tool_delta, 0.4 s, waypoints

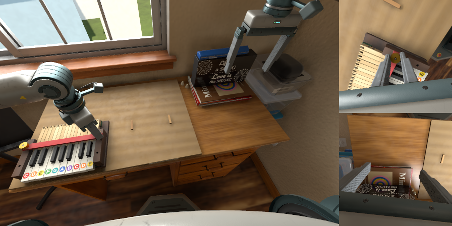R 269 295 421, 0 100 0, -100 0 -8, 128. L -281 484 270, 0 100 1, 69 1 -72, 25. Base. Camera 576, 0 79 61, 100 0 0

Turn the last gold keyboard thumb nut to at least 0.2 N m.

R500499500 L501501500500501607491 B500501500
